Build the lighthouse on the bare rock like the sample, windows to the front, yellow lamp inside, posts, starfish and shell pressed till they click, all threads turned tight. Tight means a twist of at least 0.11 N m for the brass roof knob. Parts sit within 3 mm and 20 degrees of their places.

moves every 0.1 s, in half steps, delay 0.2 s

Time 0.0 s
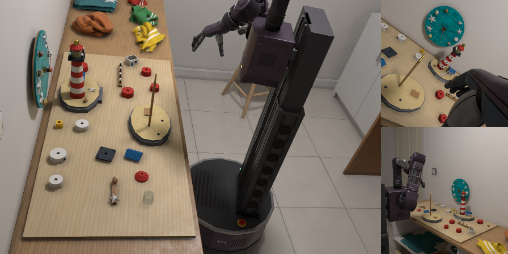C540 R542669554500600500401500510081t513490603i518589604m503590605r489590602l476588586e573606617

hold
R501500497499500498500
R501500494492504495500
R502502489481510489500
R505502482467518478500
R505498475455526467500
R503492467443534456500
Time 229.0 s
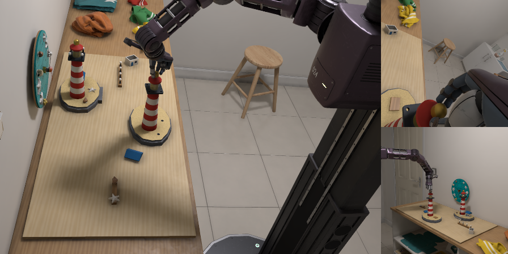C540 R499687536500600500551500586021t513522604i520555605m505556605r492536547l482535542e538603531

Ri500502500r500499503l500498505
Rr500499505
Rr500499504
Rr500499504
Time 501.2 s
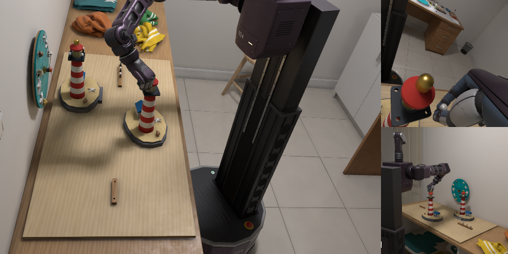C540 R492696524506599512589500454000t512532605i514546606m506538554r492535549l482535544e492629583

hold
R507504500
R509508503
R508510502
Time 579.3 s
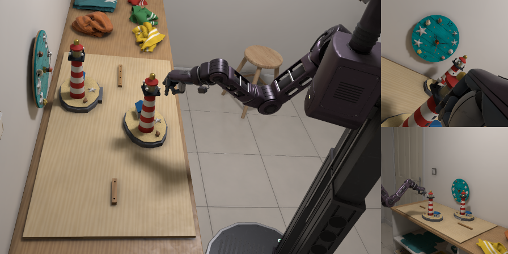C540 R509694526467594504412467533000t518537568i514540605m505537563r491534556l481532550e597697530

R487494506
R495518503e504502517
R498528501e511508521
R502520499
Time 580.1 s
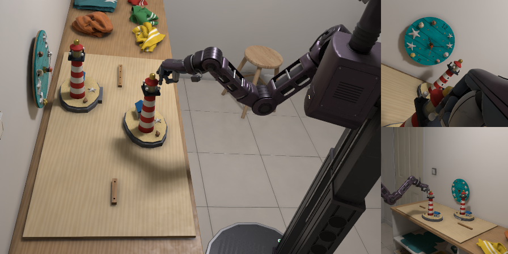C540 R505692529468594505412468534000t518537568i514540605m505537563r491534556l481532550e595695528

R502500499
hold
R501508502
R499514506
R499518506
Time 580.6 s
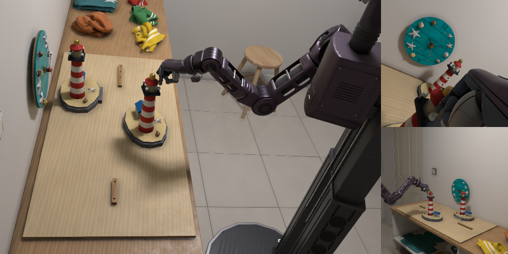C540 R504692529467594505412468534000t518537568i514540605m505537563r491534556l481532550e595695528

R500518500
R501516497
R501516497
hold
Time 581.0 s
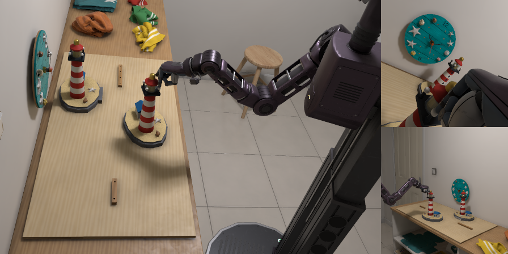C540 R504695530467594505412467534000t518537568i514540605m505537563r491534556l481532550e597696528

hold
R499514498
hold
Ri500498499
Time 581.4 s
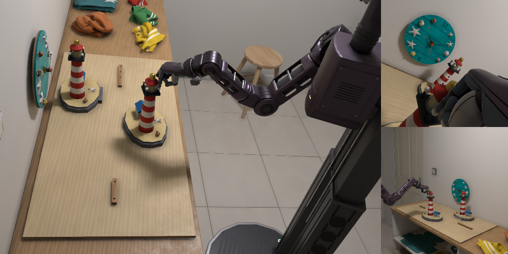C540 R504695530466594505412467534000t518537568i514541605m505537563r491534556l481532550e597696529

hold
hold
R499502498
R501492497e496496493
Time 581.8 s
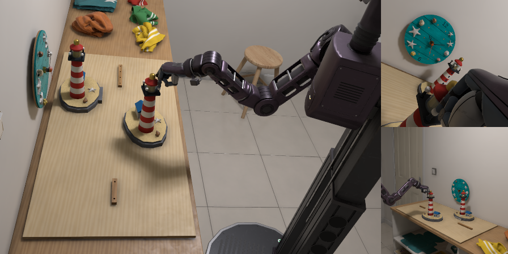C540 R504695530466594505412467534000t518537568i514542605m505537563r491534556l481532550e597696529

R501482494i501497499
R503476491i500501500
Ri500500501
hold
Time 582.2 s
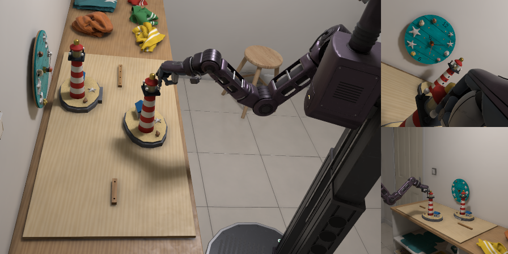C540 R504693529468594505412468534000t518537568i515539604m505537563r491534556l481532550e596696528

R501498497
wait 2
R492488503
R483480506e480486494
R477474508e475482490
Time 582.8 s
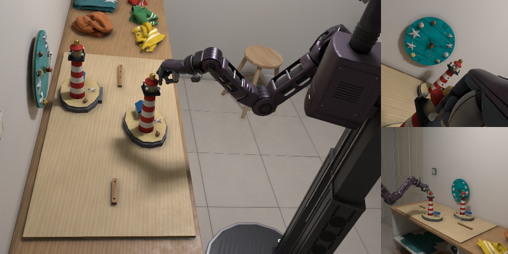C540 R504692529468594505412468534000t518537568i515540604m505537563r491534556l481532550e595695527

R478476507e476482489
R487482506e485488495
hold
Ri499502501
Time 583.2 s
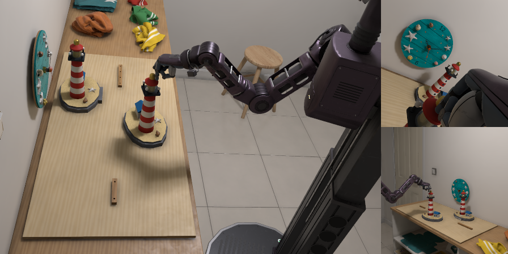C540 R500687531468594505412468534000t518537568i515540604m505537563r491534556l481532550e590691526

R501500497
Ri500501501
Rt500500502i499504501
Rt499499515i498516504
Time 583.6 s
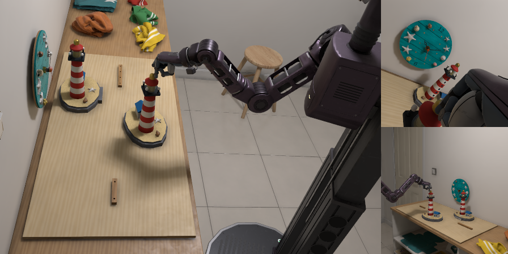C540 R500686531467594505412468534000t518537568i515539604m505537563r491534556l481532550e590691526

Rt497484532i497533504
Rt496465533i497546500
Rt497456520i499543498l501500500
Rt498468505
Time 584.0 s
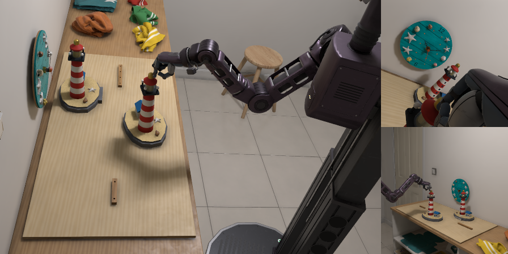C540 R500686530467594505412468534001t516530592i513552607m505537563r491534556l481532550e590691526

Rt499483498i500519495
Ri500515495
Ri500515495
Rt500499500i499515494
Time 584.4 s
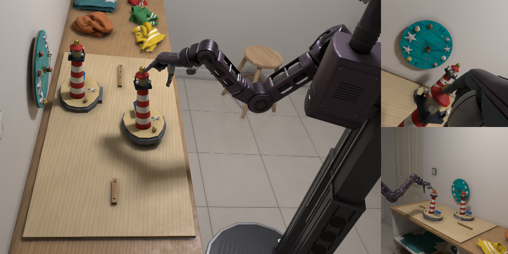C540 R500687530468594505412468534055t513491603i513581606m505537563r491534556l482532550e590691526

Ri499514494
hold
Ri498510495
Ri499497501
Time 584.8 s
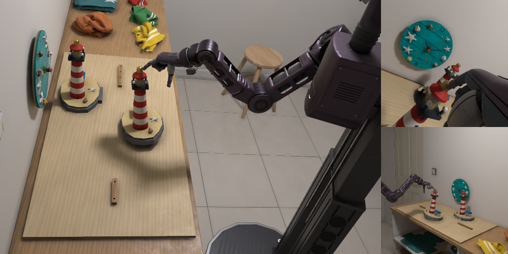C540 R500686531467594505412468534064t513489603i513596601m505537563r491534556l482532550e590691526

Ri500492504
hold
Ri500495502
hold
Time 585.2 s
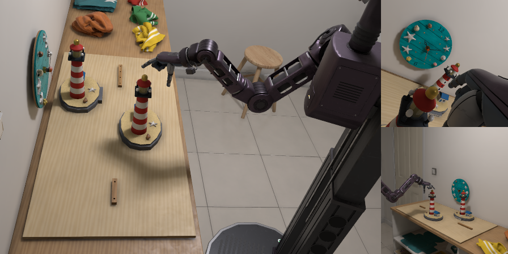C540 R500687531467594505412468534062t513489603i513591603m505537563r491534556l482532550e590691526

R502492499e500492500
R502476499e500478500
R501458497e500462500
R502446496e497452499
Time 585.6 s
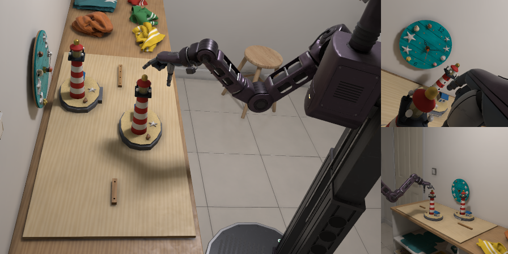C540 R500685531468594505412468534061t513490603i512589604m505537563r491534556l482532550e590690526

R502444496e497450499
R502446499e498452501
R502452499e500454500
R502454499e501454502
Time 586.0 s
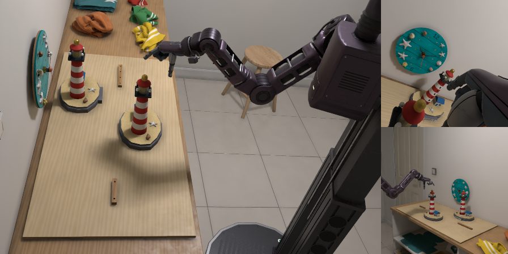C540 R500675531467594505412468534061t513490603i512589604m505537563r491534556l482532550e589682526

R501452497e500454500
R501454497e500454500
R502460499e503456501
R502472499e507466500
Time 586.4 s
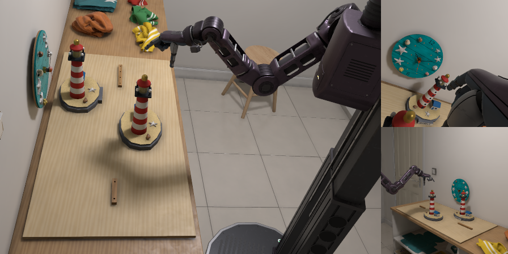C540 R500666531467594505412468534061t513490603i512589604m505537563r491534556l482532550e589673526

hold
hold
hold
hold
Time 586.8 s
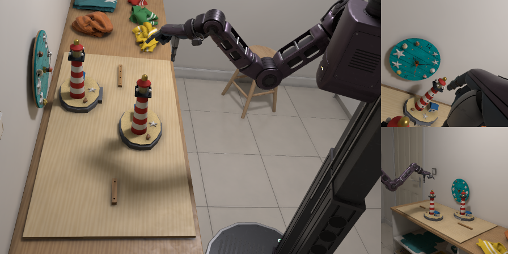C540 R500662531468594505412468534061t513490603i512589604m505537563r491534556l482532550e590667526

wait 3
R502498499501500502500
R498492504503502505500
R493484514505508511500
R486470523508512519500e499498520
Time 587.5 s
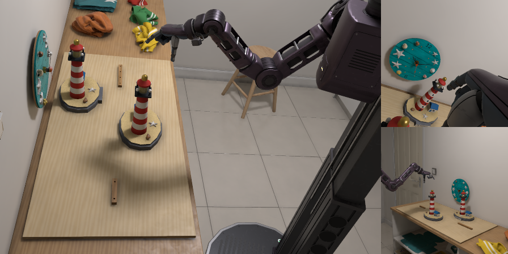C540 R500662531467594505412467534061t513490603i512589604m505537563r491534556l482532550e590667526

R483458532513516527500e499498532
R480444539516518535500e499496539
R478430540519516545500e500496540
R480412535522512552500e500494548
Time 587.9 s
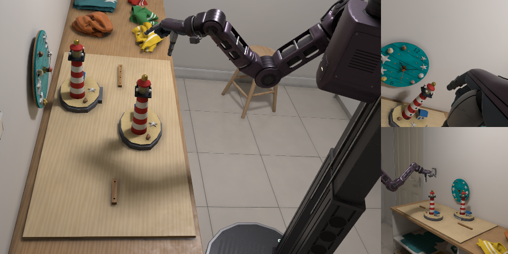C540 R497656536457589513419456538061t513490603i512589604m505537563r491534556l482532550e590666529

R483400525526506562500e501494557
R489392512529498567500e502490563
R497388492533486569500e506488568
R504392466538472566500e509482573
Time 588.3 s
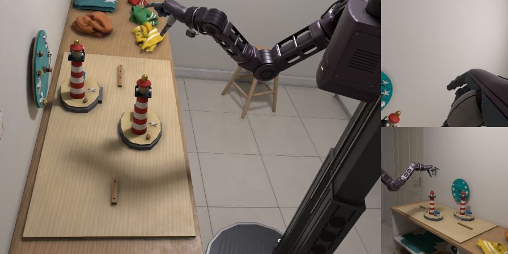C540 R492640544432567529443426536061t513490603i512589604m505537563r491534556l482532550e590665538

R515408438542458561500e511478579
R523438414547444551500e514474581
R531478394551430534500e518470583
R538520385554424513500e518464579
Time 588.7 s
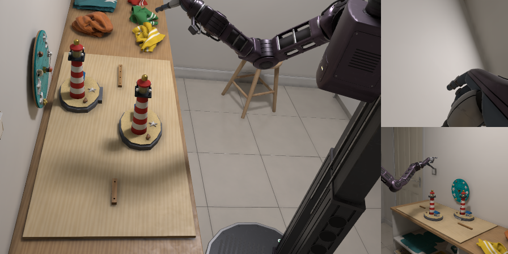C540 R492616536404518523482402503061t513490603i512589604m505537563r491534556l482532550e592661556

R541560383552420492500e516460573
R545592392546424472500e509458561
R545606404539432453500e501456549
R546606413531442442500e489452538
